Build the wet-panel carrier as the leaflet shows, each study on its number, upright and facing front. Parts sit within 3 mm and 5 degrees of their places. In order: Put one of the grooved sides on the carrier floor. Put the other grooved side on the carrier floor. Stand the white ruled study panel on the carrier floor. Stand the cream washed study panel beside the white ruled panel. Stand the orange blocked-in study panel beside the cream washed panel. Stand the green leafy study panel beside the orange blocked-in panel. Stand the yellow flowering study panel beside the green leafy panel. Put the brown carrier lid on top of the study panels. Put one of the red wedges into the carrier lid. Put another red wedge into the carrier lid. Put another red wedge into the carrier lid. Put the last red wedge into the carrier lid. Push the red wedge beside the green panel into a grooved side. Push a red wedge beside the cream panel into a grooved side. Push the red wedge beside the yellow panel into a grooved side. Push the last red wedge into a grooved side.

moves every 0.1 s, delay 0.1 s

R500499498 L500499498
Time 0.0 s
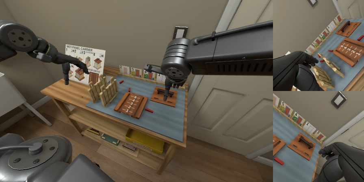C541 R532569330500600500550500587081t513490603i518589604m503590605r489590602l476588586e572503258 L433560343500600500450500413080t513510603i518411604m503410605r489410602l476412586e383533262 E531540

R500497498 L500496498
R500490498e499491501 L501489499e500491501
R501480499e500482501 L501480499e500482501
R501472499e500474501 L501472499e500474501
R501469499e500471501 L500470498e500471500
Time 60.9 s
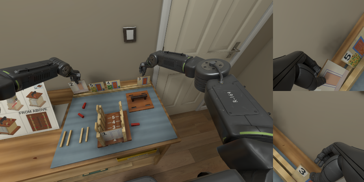C544 R507607407483599501463493593021t513522604i518556605m503556605r489557602l477559592e562552322 L399605379483598501507502400000t514469604i518456606m503459606r489462602l477460592e401545283 E488544

L536460461
L541462456
L543464454
L544464453e493470477
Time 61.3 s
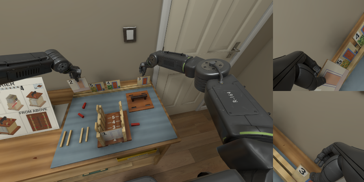C544 R507607407483599500463493593021t513522604i518556605m503556605r489557602l477559592e562552322 L410592368482598501507502400000t514469604i518456606m503459606r489462602l477460592e396533275 E488544

L544465453e496471479
L544465453499501499500e499472481
L544466453e501474482
L545468452t499486495i499507497m501504497e503475484
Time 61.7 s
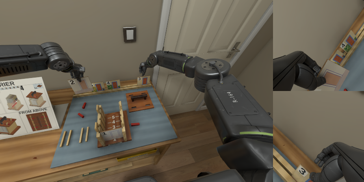C544 R507607407483599500463493593021t513522604i518556605m503556605r489557602l477559592e562552322 L424581354483598501506503400000t514469604i518456606m503459606r489462602l477460592e393523268 E488544

L546473451e506477487
L548478449e508477490
L549483448e511478493
L549485448e514478495
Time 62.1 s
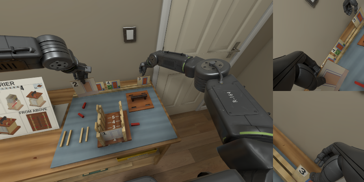C544 R507607407483599501463493593021t513522604i518556605m503556605r489557602l477559592e562552322 L441572337483599501506502400000t513469604i517455605m503459605r489462602l477460592e395514262 E488544

L549487448e518478497
L549488448e525471495
L550488447499501500500e532465492
L548493449e534467494
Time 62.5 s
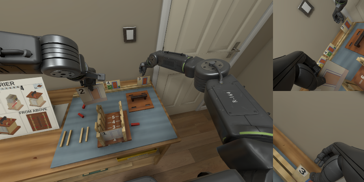C544 R507607407483599500463493593021t513522604i518556605m503556605r489557602l477559592e562552322 L457568321483599501506502400000t513469604i517455605m503459605r489462602l477460592e402505259 E488544

L544501453e534474499
L534512463t498487495
L522521476
L511523487
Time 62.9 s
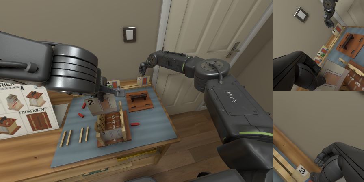C544 R507607407483599501463493593021t513522604i518556605m503556605r489557602l477559592e561552322 L469570309483598501505502400000t513469604i517455605m503459605r489462602l477460592e411498260 E488544

hold
hold
L500502498
hold
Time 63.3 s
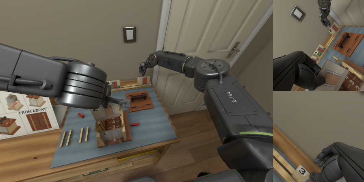C544 R507607407483599501463493593021t513522604i518556605m503556605r489557602l477559592e562552322 L470574308483599501505502400000t513469604i517455605m503459605r489462602l477460592e413498262 E488544

hold
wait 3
L499500500
hold
hold
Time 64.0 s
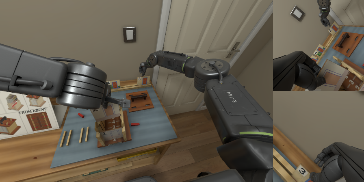C544 R507607407483599501463493593021t513522604i518556605m503556605r489557602l477559592e562552322 L470574308483599501505502400000t513469604i517455605m503459605r489462602l477460592e413499262 E488544

hold
hold
L499504498501501499500
L498509498502503498500
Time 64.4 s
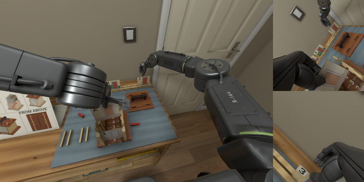C544 R507607407483599501463493593021t513522604i518556605m503556605r489557602l477559592e562552322 L470574308483599501505502400000t513469604i517455605m503459605r489462602l477460592e413499263 E488544

L497514498502504496500
L496516498502505496500
L496516498502505495500
L497517497502505496500
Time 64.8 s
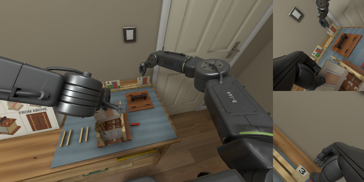C544 R507607407483599501463493593021t513522604i518556605m503556605r489557602l477559592e562552322 L469579308487599504500504400000t513469604i517455605m503459605r489462602l477460592e409502264 E488544

L498516497502504497500t498487495m501504499
L499514497501502498500e497507506
L498510498
L497506498500500500500
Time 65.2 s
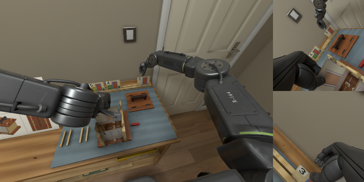C544 R507607407483599501463493593021t513522604i518556605m503556605r489557602l477559592e562552322 L469584308490599506497505400000t513469604i517455605m504458606r489462603l477460592e407504265 E488544

L498504498500500502500
L502503499499500505500
L505503500499500507500
L507503501499500507500
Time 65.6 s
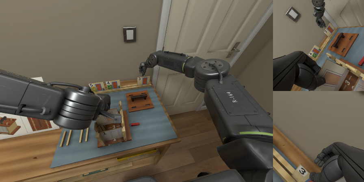C544 R507607407483599501463493593021t513522604i518556605m503556605r489557602l477559592e562552322 L468586308487599505497504400000t513469604i517455605m504458606r489461603l477460592e410504267 E488544

L506506500499500505500
L504508500
L502507499
hold
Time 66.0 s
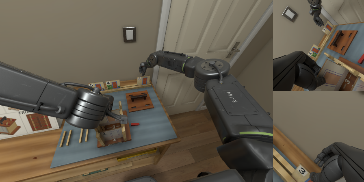C544 R507607407483599501463493593021t513522604i518556605m503556605r489557602l477559592e562552322 L470588308482598504497503400000t513469604i517455605m504458606r489461603l477460592e413504269 E488544

hold
hold
hold
L500506499
L500514499
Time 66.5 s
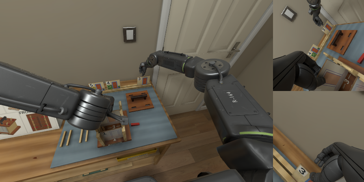C544 R507607407483599501463493593021t513522604i518556605m503556605r489557602l477559592e562552322 L470588308482598504497503400000t513469604i517455605m504458606r489461603l477460592e414504270 E488544

L500524499e509511516
L500531499500500501500
L500535499
L500536498
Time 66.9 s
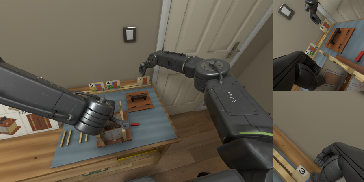C544 R507607407483599501463493593021t513522604i518556605m503556605r489557602l477559592e562552322 L470596308482598504497503400000t513469604i517455605m504458606r489461603l477460592e416507275 E488544

L500535498
L500533498501500500500
L500526499m500505497
L500519499t498490497i500506498m500504498r501501500e507514511
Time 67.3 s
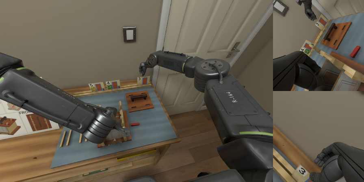C544 R507607407483599501463493593021t513522604i518556605m503556605r489557602l477559592e562552322 L470607308481598504497503400000t513469604i517455605m504458606r489461603l477460592e419515282 E488544

L500511499t499497499i500502499m500501499r501500500
L500505498t500501500i500499500m500499500r500499500l500499500
Lt500501500i500498500m500498500l500498500
Lt500501500i500498500m500498500r499498500l500497500
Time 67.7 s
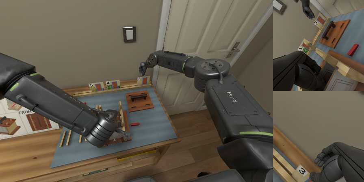C544 R507607407483599501463493593021t513522604i518556605m503556605r489557602l477559592e562552322 L470611308481598504497504400002t513471605i518454606m504457606r489461603l477459592e421518285 E488544

Lt500502500i500498500m501497500r500497500l500497500
Lt500505500i500494500m501493500r500494499l499494500
Lt500507500i500492500m500489500r499487500l500489500
Lt500505500i500494500r500488500
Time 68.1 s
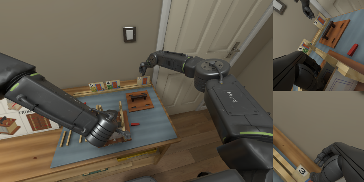C544 R507607407483599501463493593021t513522604i518556605m503556605r489557602l477559592e562552322 L470611308481598504497504400012t513475605i518449606m504451606r489454602l477453592e421518285 E488544

Lt500501500m499494499r501490500l500493500
Ll500495500
Lt500499500
hold
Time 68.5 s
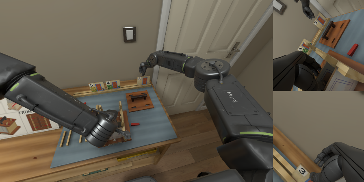C544 R507607407483599501463493593021t513522604i518556605m503556605r489557602l477559592e562552322 L470611308481598504497504400018t513476605i518446606m503445605r490445602l477444592e421518285 E488544

hold
R499508498 L500491499
R498517498499500500500 L499481501
R498523498 L499469507
R499524498t500503500i500499500m501497500r500497500l500497500 L497464516500500499500t500502500i500498500m500499500r500498500l500497500
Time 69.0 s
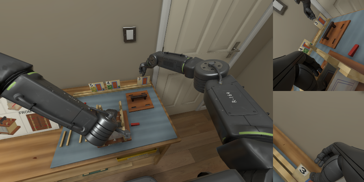C544 R507609407483599500463493593021t513522604i518556605m503556605r489557602l477559592e561553322 L470609308481598504497504400018t513476605i518446606m503445605r490445602l477444592e421517284 E488544

R500517498t500505500i500497500m501495500r500495500l500495500 L494468532500499496500e482486481
Rt500505500m500495500r500495500 L492477547500498494500e481497488
Rt500504500i500497500m500495500r500494500l500495500 L489487559501498493500m500499500e483507496
Rt500504500i500497500m500495500r500494500l500495500 L488494565501498492500e487514503
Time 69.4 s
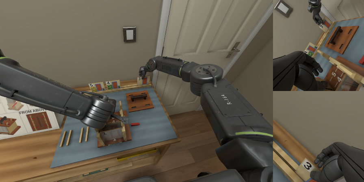C544 R507615407483599500463494593015t513526604i518554605m504552605r489553602l477554592e560557322 L469599317484599504498503400021t513478605i518444606m503444605r490443602l477441592e415512278 E488544

Rt500504500i500497500m500495500r500494500l500495500 L487497568501498492500e490520508
Rt500504500i500496500m500495500r500494500l500495500 L487498568502498492500e488530512
Rt500504500i500496500m500495500r500494500l500495500 L487498568502498492500
Rt500504500i500496500m500495500l500495500 L487499568502498492500
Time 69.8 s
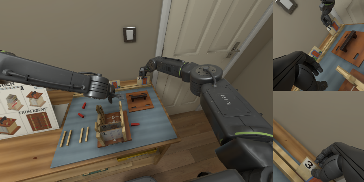C544 R507616407483599500463494593004t513531604i518550605m503546606r489545603l477548592e560557322 L465597341493600504501504400021t513478605i518444606m503443605r490443602l477441592e411519280 E488544

Rt500505500i500496500 L487499569502498492500
Rt500499500i500496500m500499499 L488499569502498492500
Rt500500499i500495500m500500499 L489498569502497492500e517529522
Rt500507497i500499499m500497498r500497499l500497500 L490499568502497492500e522532523
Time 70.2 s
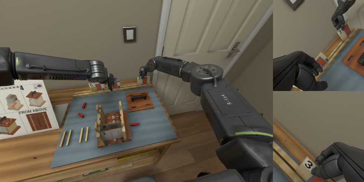C544 R507615407483599500463494593002t513531605i518546606m503544606r489542603l477544592e560557322 L461597363502600505503505400021t513478605i518444606m503443605r490443602l477441592e413528286 E488544

Rt501514495i500497498m500495498 L492498568502497492500e529536525
Rt501518494i499496497m500495498 L493500567503498492500e535544527
Rt501516495i499495498r501497499 L494510559502498493500e540549525
Ri499494498m501495498 L495522547502498494500
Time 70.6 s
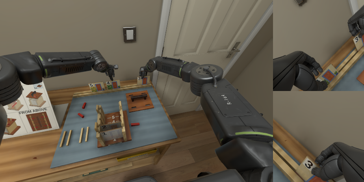C544 R507616407483599500463494593000t513533604i517546605m503543606r489541603l476541592e560557322 L458596385511599506506505400021t513478605i518444606m503443605r490443602l477441592e422540294 E488544

Rt501514495i500494498 L497530529
Rr501496498 L498531514502499498500
L500522504
L500512500
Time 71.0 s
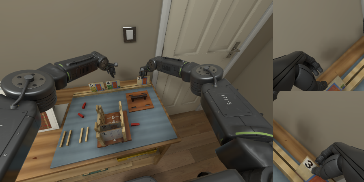C544 R507615407483599500463494593000t513533605i517546605m504544606r489541603l477541592e560557322 L457605395515599507508506400021t513478605i518444606m503443605r490443602l477441592e429551297 E488544

hold
hold
hold
L500500497
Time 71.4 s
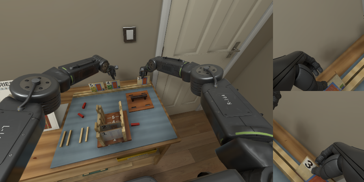C544 R507615407483599500463494593000t513533605i518546605m504544606r489541603l477541592e560557322 L457607396515599508508507401021t513478605i518444606m503443605r490443602l477441592e430552297 E488544

Rt500514495m500494497
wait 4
L500499496
hold
hold
